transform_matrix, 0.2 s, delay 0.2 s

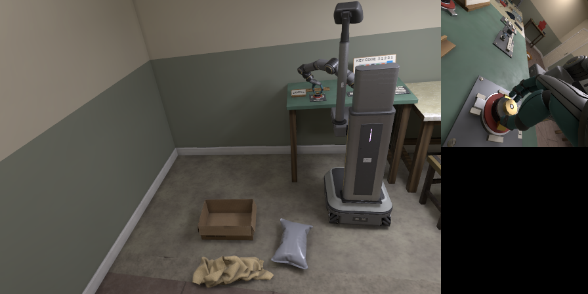R 379 270 49, -1 -4 -100, -37 -93 4, 35, tips 10 16 104, 20 64 105, 6 64 105. Base. Camera -1815 417 948, 81 27 -52, 22 -96 -16
matrix: 0.930 -0.367 -0.015 0.379 -0.367 -0.929 -0.041 0.270 0.001 0.044 -0.999 0.049; gripper: 0.035; thumb: 0.010 0.016 0.104; index: 0.020 0.064 0.105; middle: 0.006 0.064 0.105
base: 0.000 0.000 0.000

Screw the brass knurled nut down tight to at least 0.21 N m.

matrix: 0.983 0.184 0.009 0.377 0.184 -0.982 -0.043 0.269 0.001 0.044 -0.999 0.049; gripper: 0.034; thumb: 0.012 0.016 0.104; index: 0.020 0.063 0.105; middle: 0.006 0.063 0.105
